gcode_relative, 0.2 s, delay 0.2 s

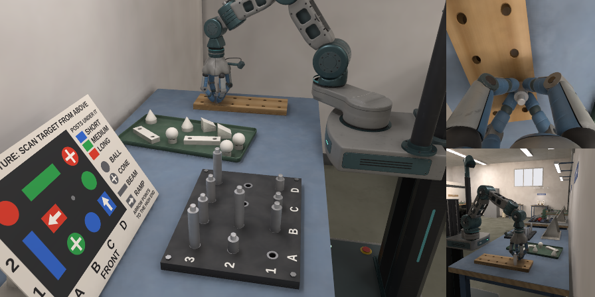R 579 -199 48, -1 0 -100, 81 58 0, 16, tips 0 -16 157, 18 0 157, 0 18 157, -17 0 157. Base. Camera 296 1174 571, 16 -87 -47, -98 -18 0

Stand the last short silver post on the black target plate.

G91 G1 X-7.9 Y25.0 Z20.8 A-0.1 B0.0 C0.4 S1.1
